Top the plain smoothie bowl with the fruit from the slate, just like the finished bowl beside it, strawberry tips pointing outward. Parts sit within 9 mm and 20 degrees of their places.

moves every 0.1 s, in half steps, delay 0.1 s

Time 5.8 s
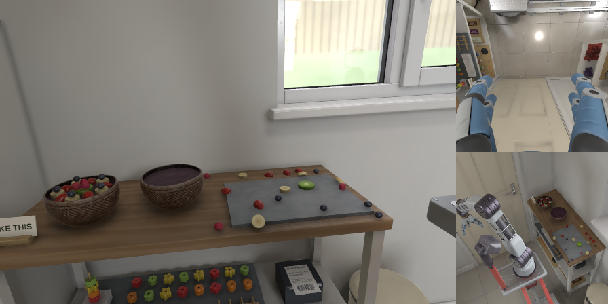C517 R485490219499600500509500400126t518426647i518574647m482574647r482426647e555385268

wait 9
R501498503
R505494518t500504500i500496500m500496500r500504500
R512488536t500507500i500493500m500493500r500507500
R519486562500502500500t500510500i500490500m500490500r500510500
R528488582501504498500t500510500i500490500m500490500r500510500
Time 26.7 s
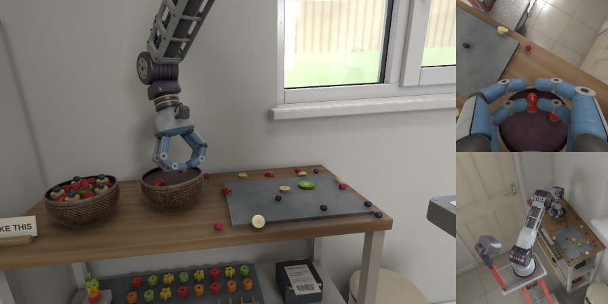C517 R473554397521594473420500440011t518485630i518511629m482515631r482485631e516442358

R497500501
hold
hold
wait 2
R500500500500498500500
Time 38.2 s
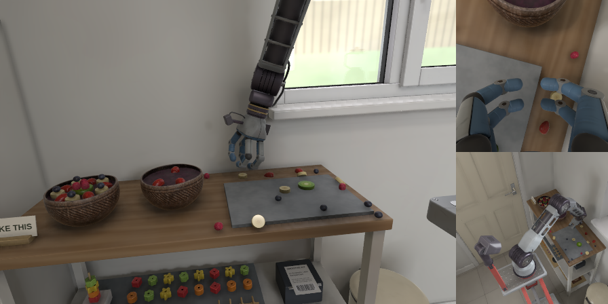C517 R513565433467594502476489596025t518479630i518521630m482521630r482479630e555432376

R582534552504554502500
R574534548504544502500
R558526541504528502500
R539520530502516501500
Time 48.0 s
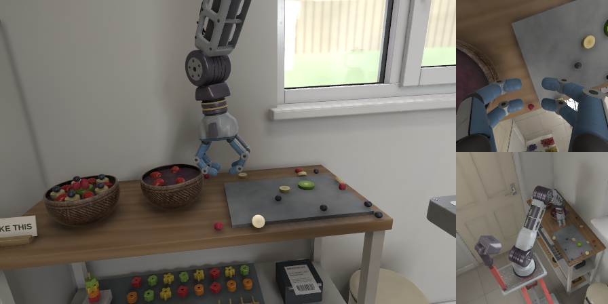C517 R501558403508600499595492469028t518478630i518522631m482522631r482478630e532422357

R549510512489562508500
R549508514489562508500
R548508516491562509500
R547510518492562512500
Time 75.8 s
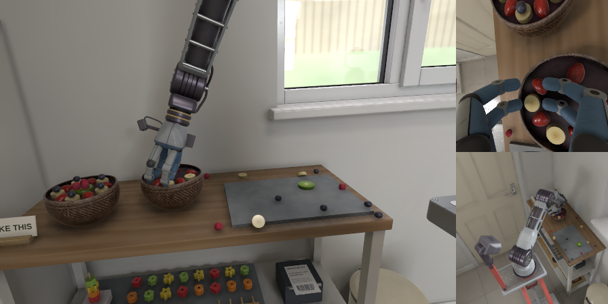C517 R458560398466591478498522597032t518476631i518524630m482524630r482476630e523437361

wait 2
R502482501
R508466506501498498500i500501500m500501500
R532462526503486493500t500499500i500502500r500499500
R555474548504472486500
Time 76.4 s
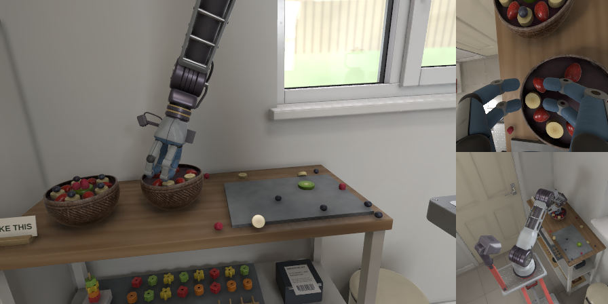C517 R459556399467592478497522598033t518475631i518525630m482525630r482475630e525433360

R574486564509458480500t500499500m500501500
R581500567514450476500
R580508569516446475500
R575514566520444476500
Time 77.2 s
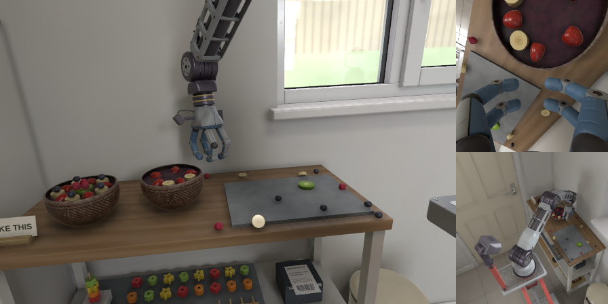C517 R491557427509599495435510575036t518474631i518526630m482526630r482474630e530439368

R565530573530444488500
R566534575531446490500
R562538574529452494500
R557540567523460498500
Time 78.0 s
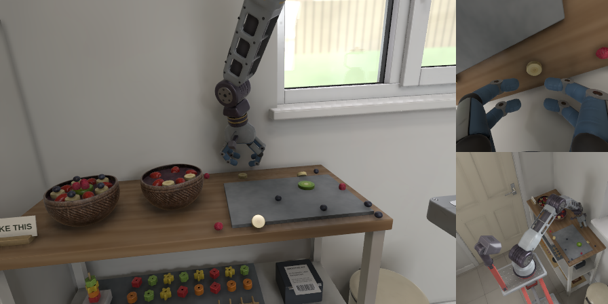C517 R514570454511594532405501530036t518474631i518526630m482526630r482474630e539443375

hold
R500502500
hold
hold
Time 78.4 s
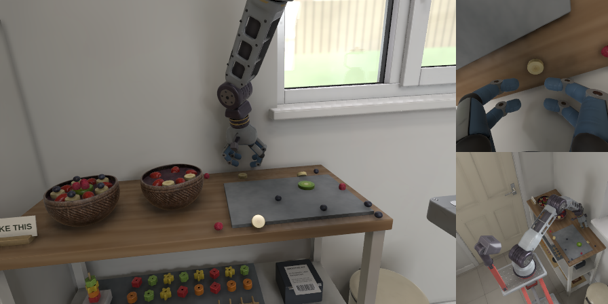C517 R514570454511594532405500530036t518474631i518526630m482526630r482474630e539443375

R496516500
R489534499502500501500
R489540499
R494530499
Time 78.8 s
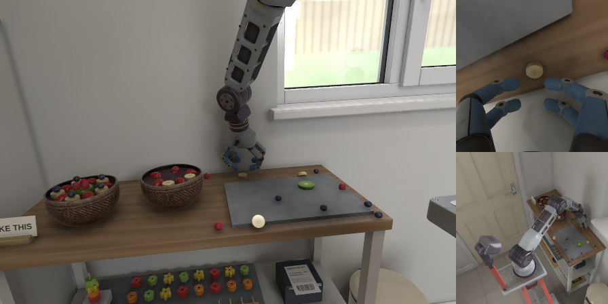C517 R512575454510594533405500530036t518474631i518526630m482526630r482474630e537448376

R497522501
R498514499
hold
hold
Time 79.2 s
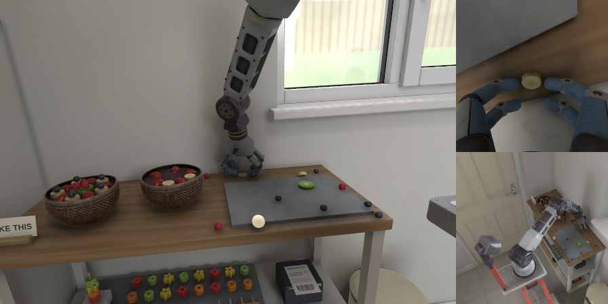C517 R512579454510594533405500530036t518474631i518526630m482526630r482474630e536450377

hold
Rt500504500i500497500m500497500r500503500
Rt500506500i500495500m500495500r500505500
hold
Ri500495500m500495500r500505500
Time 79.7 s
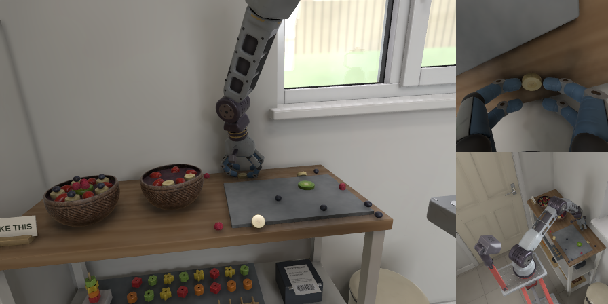C517 R512579454510594533405500530027t518479631i518523630m482522630r482478630e536450377

Ri500495500m500495500r500504500
Rt500497500i500499500m500499500r500501500
Rt500499499i500498499m500498499r500502499
hold
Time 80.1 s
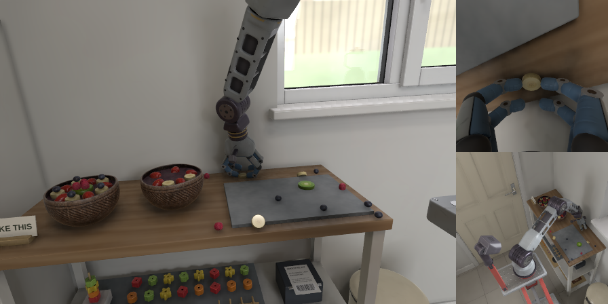C517 R512579454510594533405500530027t518478631i518520631m482519630r482481630e536450377

Rt500503499i500496499m500497499r500503499
R500498500i500496499
R498490499
R496476498i500496499m500498500r500502500
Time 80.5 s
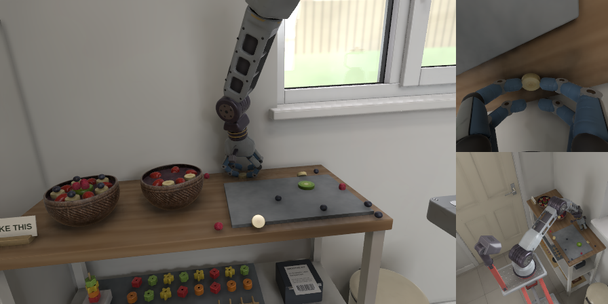C517 R512579454510594533405500530024t518479630i518519630m482517629r482483629e537450377

R487458494501504503500t500503499
R473438487500510504500
R456430477502518505500m500499500r500501500
R440430467503524508500
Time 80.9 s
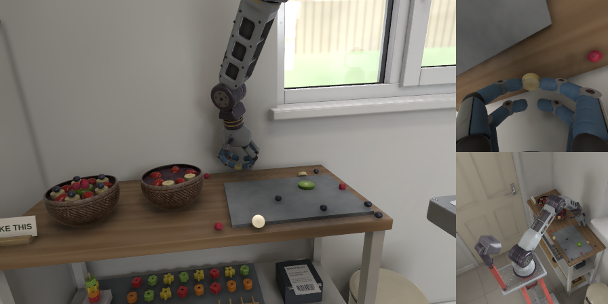C517 R508569452510594533406498535023t518480630i518518630m482515629r482485629e536444374

R427440459505528509500
R421450456506532510500
R416462454506534510500
R414468453506534510500
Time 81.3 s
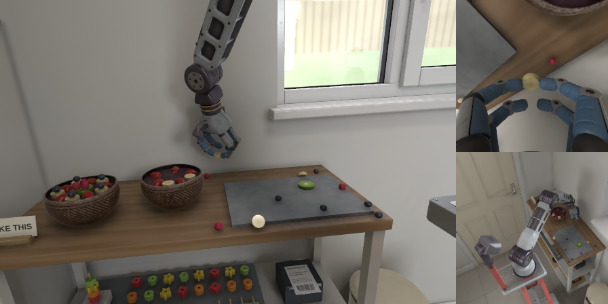C517 R490556442511593535418489557022t518480630i518518630m482515629r482485629e527435363

R413478450506534510500t500503500i500496499m500499500r500501500
R411486449509532509500
R410492451507528508500
R413496455506522507500
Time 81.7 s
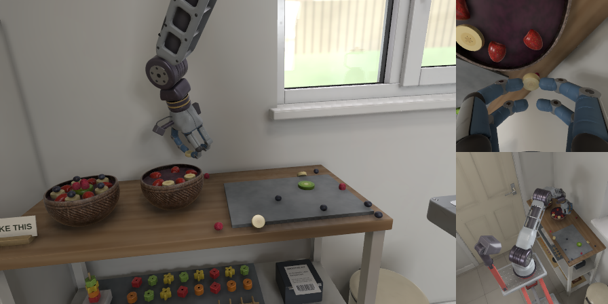C517 R473552432513592537433481572021t518481631i518518631m482514629r482486629e520436357

R430498465505516504500
R448502473504508502500
R470502484502504501500
R488502492
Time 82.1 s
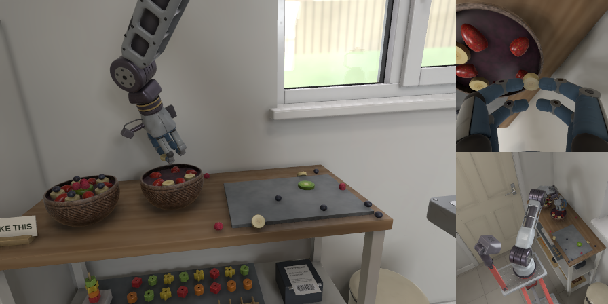C517 R459552425515591538441477578021t518481631i518518631m482514629r482486629e510441351

hold
hold
hold
R498516504
R496532505
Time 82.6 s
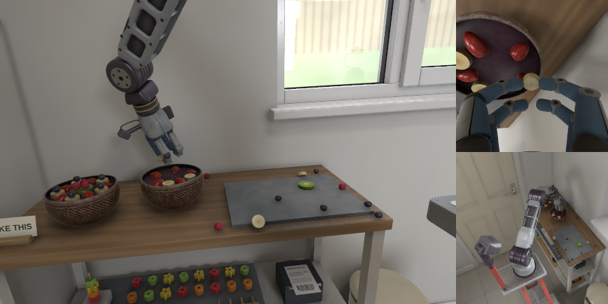C517 R459552425515591538441477578021t518481631i518518631m482514629r482486629e510441351

R496538503
R497530501499500502500
R497520501
R500512500t500502499i500497499
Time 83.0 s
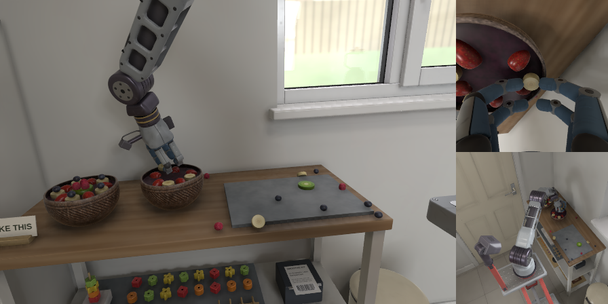C517 R458560425514592537442477578021t518481631i518518631m482514629r482486629e509447352

R500506500t500501500i500499500
Rt500499500i500501500
Rm500501500r500499500
Rt500499500i500501500m500502500r500498500
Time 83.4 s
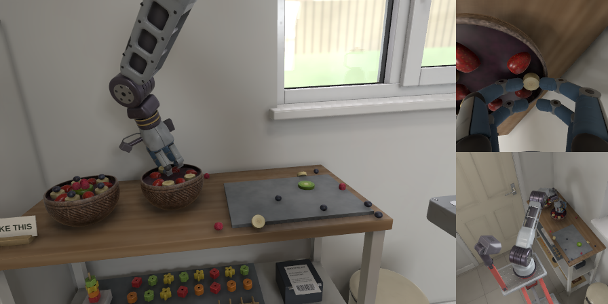C517 R458561425514592538442477578023t518480631i518519631m482514629r482486629e508448353

Rt500499500i500501500
Rt500496500i500503500m500504500r500496500
Rt500494500i500506500m500508501r500492501
Rt500496500m500508501r500492501
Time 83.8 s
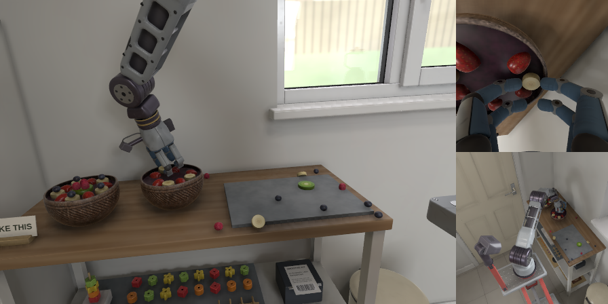C517 R458560425514592538442477578029t518476631i518521631m482518630r482482629e508447353

Rt500499500i500503500
hold
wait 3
Rt500500499m500501500r500499500
hold
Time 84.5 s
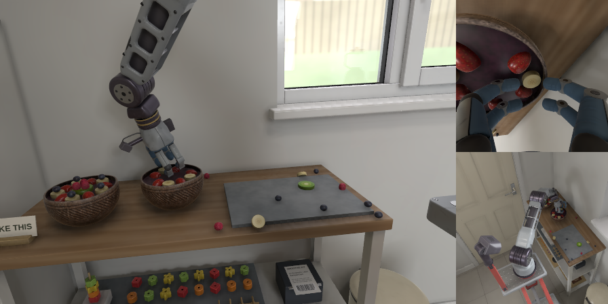C517 R458560425514592538442477578033t518475631i518524631m482524630r482476630e509447353

hold
hold
Rt500499500i500502499m500502500r500498500
Ri500503499
hold
Ri500501500
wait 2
R501484498
R507468494498496499500
R526462477494486499500
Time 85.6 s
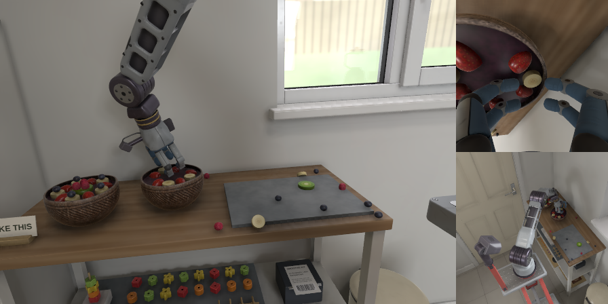C517 R458559425514592538442477578036t518474630i518526630m482526630r482474630e509447352

R548470459488474497500
R561480445483458494500
R564494440479448492500
R564502440476444491500
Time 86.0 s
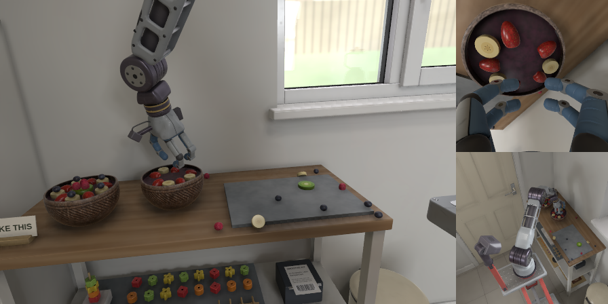C517 R468553416508595532424486563036t518474630i518526630m482526630r482474630e517429349

R559508441476444489500
R555512444478444485500
R555514444479444483500
R555516444481444480500
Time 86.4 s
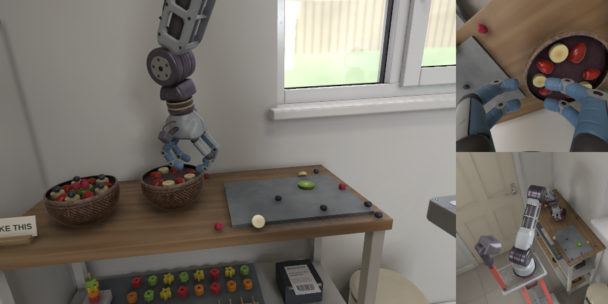C517 R481555403507598519404501527036t518474630i518526630m482526630r482474630e523422348

R558516443483444479500
R562520443486444478500
R568522441489444477500
R573528439492444474500
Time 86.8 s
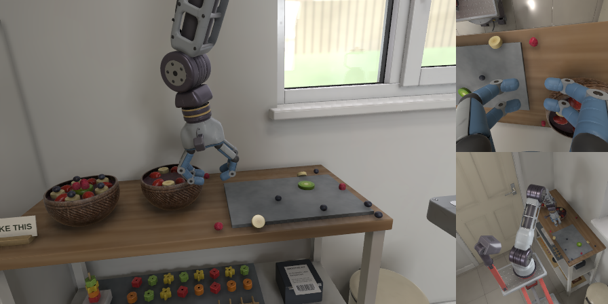C517 R492558392514598513402515490036t518474630i518526630m482526630r482474630e524419346

R578532437495446473500
R577536441498452477500
R569536447500462482500
R554532461500476487500
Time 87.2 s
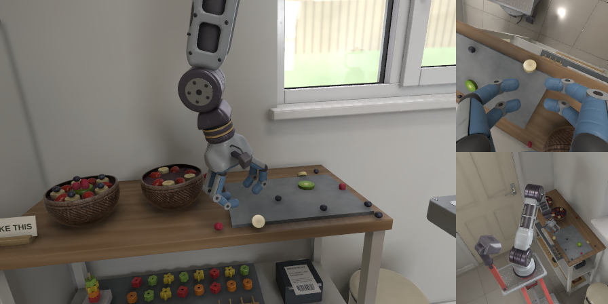C517 R511566377526595518420532450036t518474630i518526630m482526630r482474630e521419343

R534524474499486493500
R518514486
hold
R500500500
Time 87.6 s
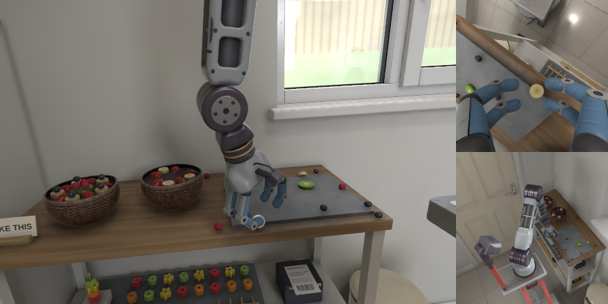C517 R517570372529594520426535442036t518474630i518526630m482526630r482474630e520420343

hold
R500502500
R502518501503504504500
R504534500503508508500
R505538498500508509500
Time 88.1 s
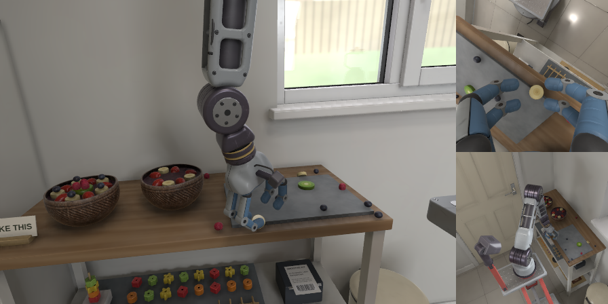C517 R517571373528594521425535444036t518474630i518526630m482526630r482474630e519421343

R504530500501506507500
R502522501
R500514500
hold
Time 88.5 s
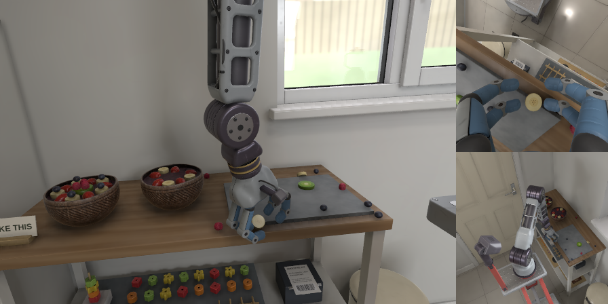C517 R518579372525595520421532447036t518474630i518526630m482526630r482474630e518426347

R500502500
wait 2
Rt500504500i500497500m500497500r500503500
Rt500505500i500496500m500495500r500505500
Ri500496500
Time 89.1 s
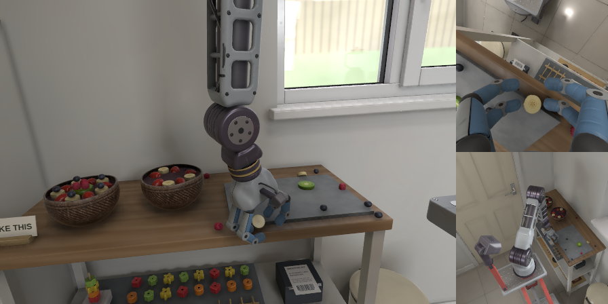C517 R518579372525595520421532447033t518476630i518525630m482525630r482475630e518427347

Rt500503500i500496500m500495500r500505500
Ri500496500
hold
Rt500498500i500499500
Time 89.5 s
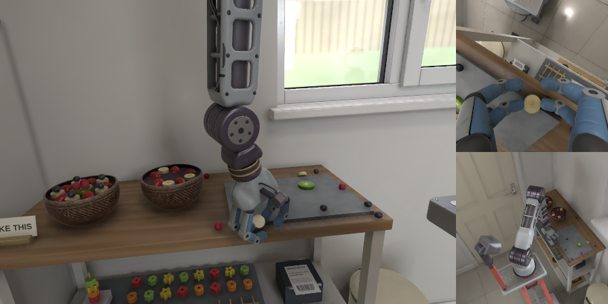C517 R518579372525595520421532447024t518480630i518520630m482521631r482480630e518427347

Rt500498500i500499500m500497499r500503499
Rt500500499i500498499m500496498r500504498
Rt500502499
Rm500496499r500504499
R500498500t500501500i500499500
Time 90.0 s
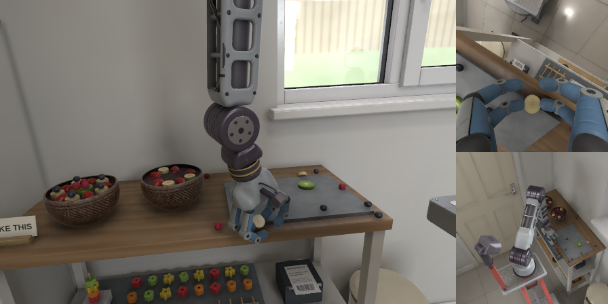C517 R518579372525595520421532447022t518480630i518518629m482520630r482480630e518427347

R499490502500498500500
R496476503498496499500
R488460507496486498500
R475446515493470497500
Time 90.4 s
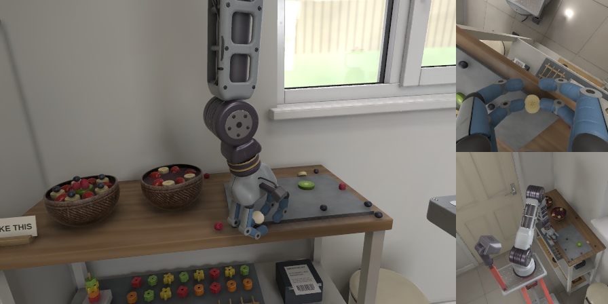C517 R517574373524595520424531443021t518480630i518518629m482519630r482481630e520423345

R465442523489456495500
R458446529488446492500
R455454534487440490500
R453464533488438488500
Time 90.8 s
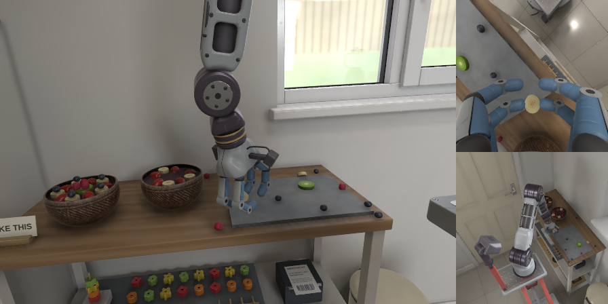C517 R508563379521595521452529417021t518480630i518518629m482519630r482481630e524416341

R454472531491438487500
R455476530493438486500
R456478532496438485500
R454482531496438485500
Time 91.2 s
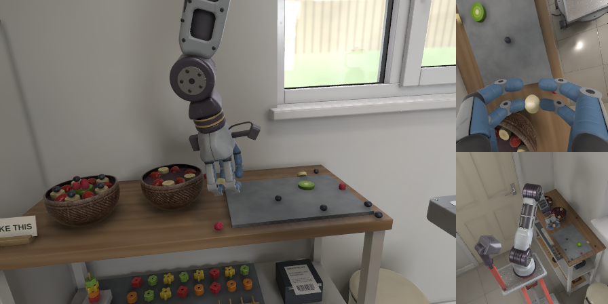C517 R500558385520595525491527404021t518480630i518518629m482519630r482481630e523415340

R454484531499438484500
R454486531501438485500
R452486532502438486500
R450488532505440485500
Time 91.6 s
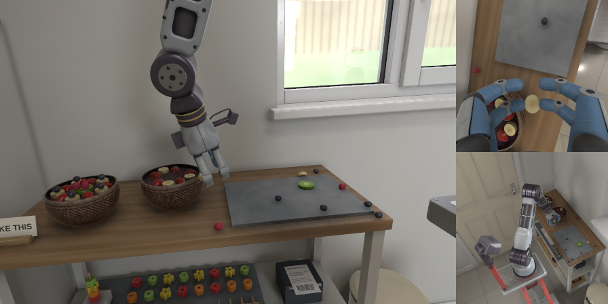C517 R490554392518593533538525411021t518480630i518518629m482519630r482481630e521417339

R449488529507440486500
R446490530509438486500
R446492530510438489500
R442494530511440490500
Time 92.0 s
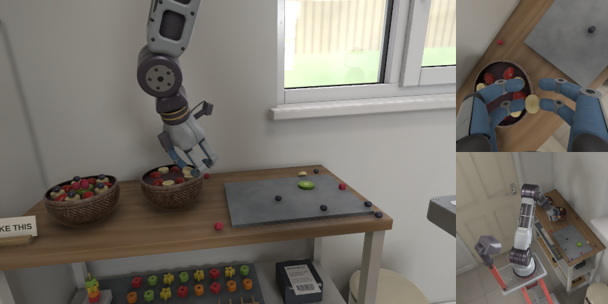C517 R477552400508589546579522443021t518480630i518518629m482519630r482481630e517419338

R439492531513440491500
R433494530512438493500
R429496533513440495500
R426498536515444496500
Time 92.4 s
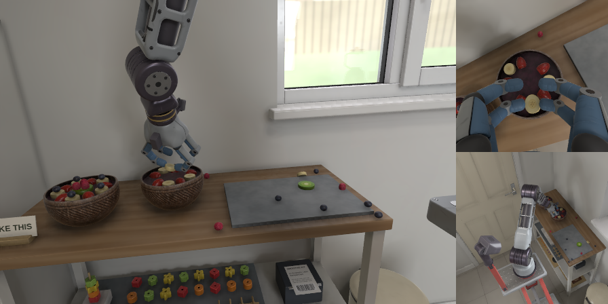C517 R464550406493585553596520480021t518480630i518518629m482519630r482481630e515421339

R430498531512454497500
R446500525507468499500
R465500517504484502500
R486500507502494501500
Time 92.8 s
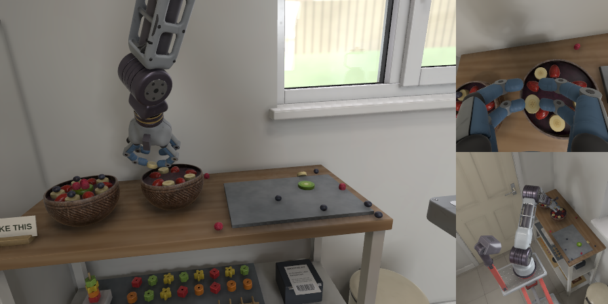C517 R451550412479581555598518511021t518480630i518518629m482519630r482481630e513426341

hold
hold
hold
R500516500
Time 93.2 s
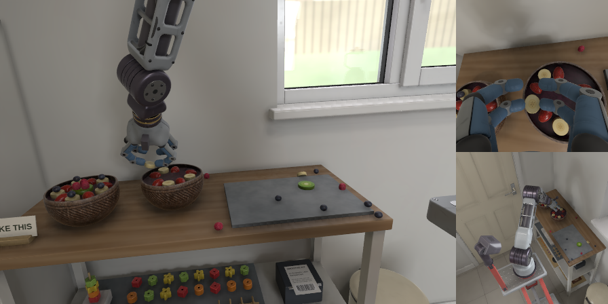C517 R450550412478580555598518512021t518480630i518518629m482519630r482481630e513427342

R498532499
R498538499
R498532499502502501500
R500522500
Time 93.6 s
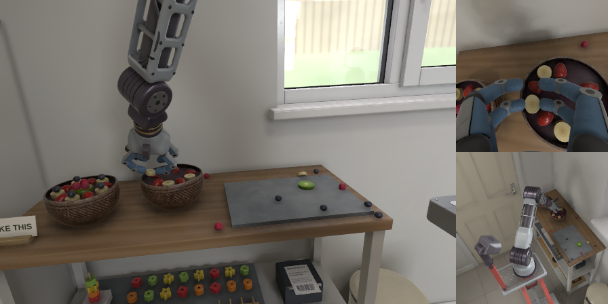C517 R449557412478580556598519511021t518480630i518518629m482519630r482481630e510432343

R500514500
Rt500499500i500501500m500499499r500500499
Rt500497501i500505501m500503500r500497500
Rt500496501i500507501m500505500r500495500
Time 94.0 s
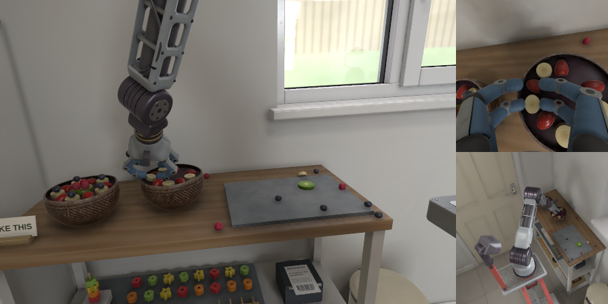C517 R449559412478580556598519511023t518479630i518519629m482519630r482480630e510433343

Rm500506500r500495500
Rt500498500m500504500
Rr500498500
Rt500499500
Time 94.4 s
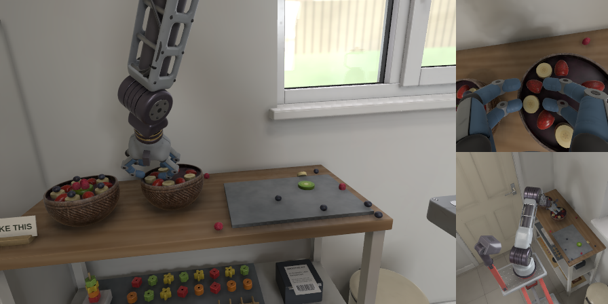C517 R449559412478580556598519511032t518476630i518524630m482525630r482476630e510433343

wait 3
R504484500
R514468502498504499500t500499500i500502500m500501500r500498500
R548466511494520499500
R582478519490538498500
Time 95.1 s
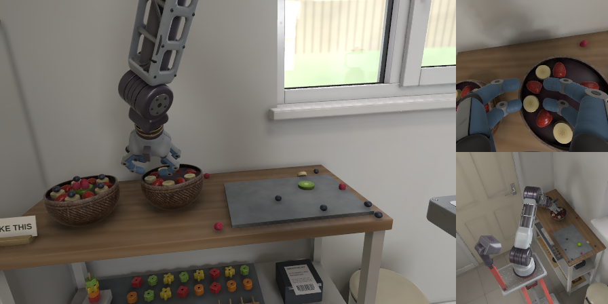C517 R452555413480581556598519508034t518475631i518525630m482525630r482475630e513428343

R599490520488552497500
R600500518486560498500
R592508515483564499500
R582508514484566501500
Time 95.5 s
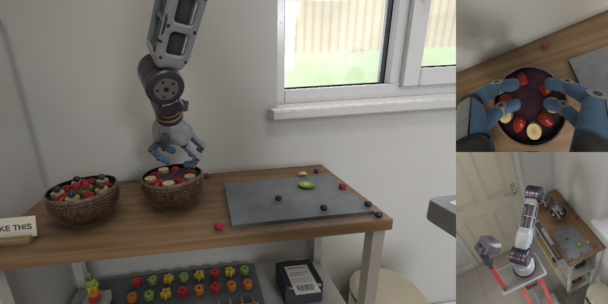C517 R470553416499585553595517474036t518474631i518526630m482526630r482474630e517426345

R572512512483566503500
R567512512484566506500
R566512511486564507500
R561510511488564507500
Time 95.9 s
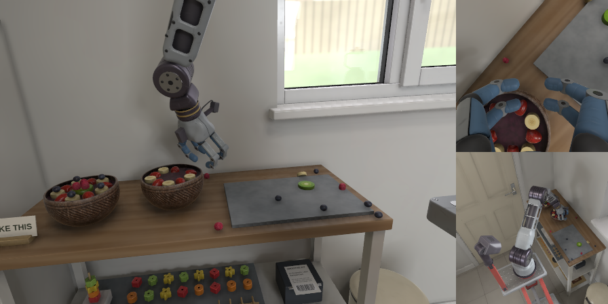C517 R489555419520591535567513427036t518474631i518526630m482526630r482474630e522428353

R557512511489564510500
R556514513490564511500
R555512515491564514500
R552512516493564514500
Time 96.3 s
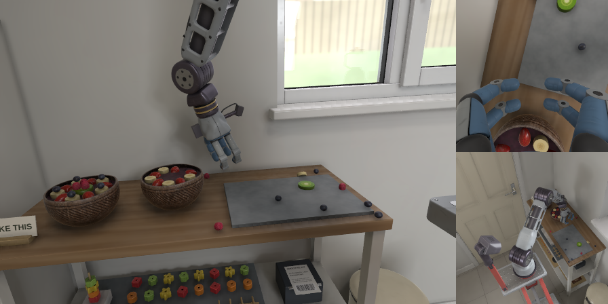C517 R502558421525595516524510404036t518474631i518526630m482526630r482474630e529430361

R551512518496564514500
R553512518496564514500
R555512519499564515500
R556514522501564516500
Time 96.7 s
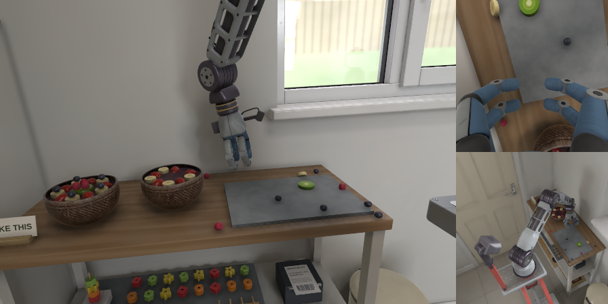C517 R511560424520598503482507402036t518474631i518526630m482526630r482474630e535431366

R558514523502564514500
R561514525504564515500
R563514525507564514500
R569516526507564512500
